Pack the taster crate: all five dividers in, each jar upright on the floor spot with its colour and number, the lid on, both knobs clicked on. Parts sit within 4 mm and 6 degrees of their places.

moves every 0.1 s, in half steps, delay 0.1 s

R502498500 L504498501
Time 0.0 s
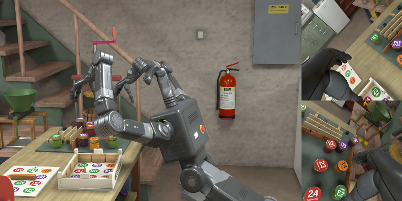C513 R462629812500600500408500539096t515488623i521606624m504606625r487607622l472604602e519599872 L427605713500600500592500461096t515512623i521394624m504394625r487393622l472396602e458617654

L502498502
R502500502
Re502496502 Le503496496
hold
Re504488501 L504498501e510492489
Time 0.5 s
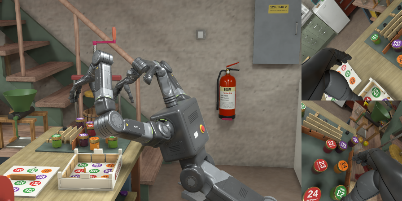C513 R462629813500600500408500539096t515488623i521606624m504606625r487607622l472604602e519599872 L427605713500600500592500461096t515512623i521394624m504394625r487393622l472396602e458617654

Re504488503 Le510492487
Re506482501 Le512488486
R502502500e506484501 Le512488486
Re506480501 Le515486484
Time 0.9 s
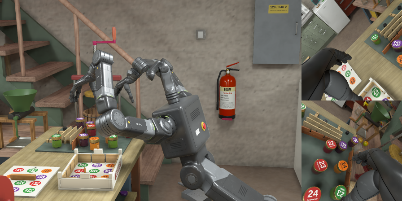C513 R462629812500600500408500539096t515488623i521606624m504606625r487607622l472604602e520595872 L427606713500600500592500461096t515512623i521394624m504394625r487393622l472396602e461615652

Re506478501 L502500502e517484484
Re508476501 Le519480483
Re508476501 Le519480483
R502500502e508472501 Le521476481
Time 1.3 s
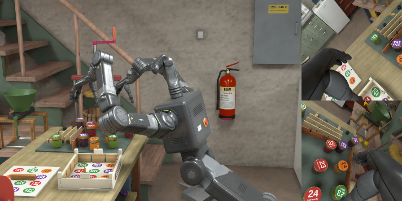C513 R462629812501600500408500539096t515488623i521606624m504606625r487607622l472604602e522591872 L427606713500600500592500461096t515512623i521394624m504394625r487393622l472396602e464611649

Re508472499 Le521476481
Re506472499 Le521476483
Re504474499 L502500500e521476483
Re506470499 Le523472483
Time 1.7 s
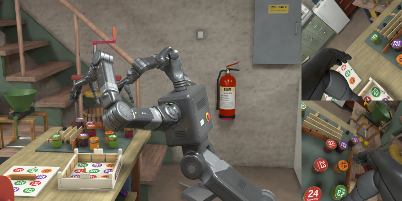C513 R462630812501600500408501539096t515488623i521606624m504606625r487607622l472604602e523585872 L427606713500600500592500461096t515512623i521394624m504394625r487393622l472396602e468606645

Re504472499 Le521472483
Re505470497 Le521470483
Re505468497 Le523468485
Re503472496 Le521470485
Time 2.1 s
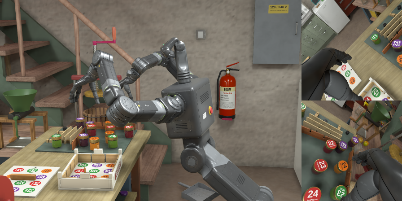C513 R462630812501600500408501539096t515488623i521606624m504606625r487607622l472604602e525579872 L427606713500600500592500461096t515512623i521394624m504394625r487393622l472396602e473600642

Re503472496 Le520468487
Re503474496 Le518468489
Re501476496 Le516472488
Re501474496 Le516472490
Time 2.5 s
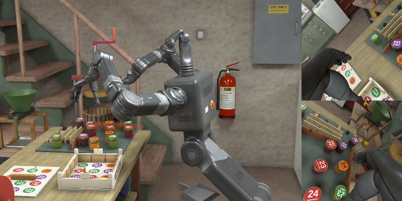C513 R462630812501600500408501539096t515488623i521606624m504606625r487607622l472604602e525573871 L427606713500600500592500461096t515512623i521394624m504394625r487393622l472396602e477594639

Re501476496 Le516470490
Re498480498 Le513474492
Re498478498 Le513472492
Re499476496 Le513468492
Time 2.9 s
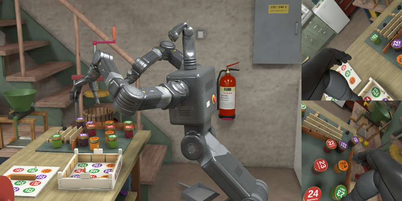C513 R462630812501600500408501539096t515488623i521606624m504606625r487607622l472604602e525569870 L427606713500600500592500461096t515512623i521394624m504394625r487393622l472396602e480588637

R504498501e496480497 Le511470492
Re496478497 L502496500e511470492
Re497474495 Le513464492
Re495476495 Le511466494
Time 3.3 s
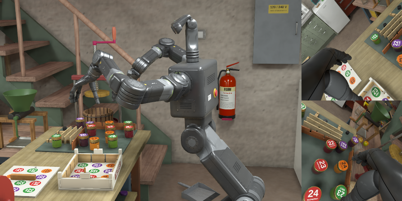C513 R462629812501600500408501539096t515488623i521606624m504606625r487607622l472604602e525564870 L427606713500600500592500461096t515512623i521394624m504394625r487393622l472396602e482581636

R502498502e495478495 L502496502e511466494
Re494478497 Le509466495
Re492478497 Le509464495
Re493480495 Le509466495
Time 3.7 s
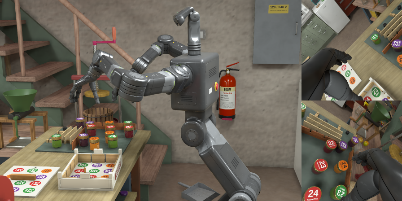C513 R462629812501600500408500539096t515488623i521606624m504606625r487607622l472604602e524559869 L427606713500600500592500461096t515512623i521394624m504394625r487393622l472396602e484574634

Re494484497 Le507470495
Re494488497 Le505478497
Re496488497 Le505480497
Re496490497 Le504482499
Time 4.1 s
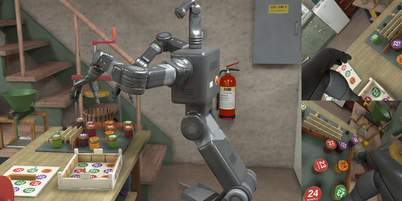C513 R462629812501600500408501539096t515488623i521606624m504606625r487607622l472604602e523555868 L427606713500600500592500461096t515512623i521394624m504394625r487393622l472396602e485568634

Re496492497 L502494500e502486498
Re496492499 Le502488498
R502496500
hold
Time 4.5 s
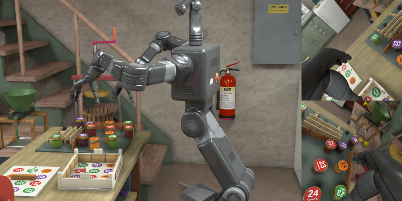C513 R462629812501600500408500539096t515488623i521606624m504606625r487607622l472604602e522554868 L427605713500600500592500461096t515512623i521394624m504394625r487393622l472396602e486565633

hold
L504496503
hold
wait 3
R502498502i501500500r500494501l500499500
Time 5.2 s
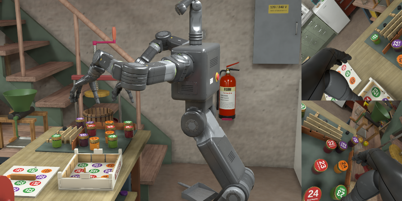C513 R462629812501600500408500539096t515488623i521606624m504606625r487607622l472604602e522554868 L427606713500600500592500461096t515512623i521394624m504394625r487393622l472396602e486564633

Ri502500500m501500500r500467498l502482507
Rm502500500r502438474l505451500
Ri502500500m502500500r502444453l507437475
Rr503467451l505454453
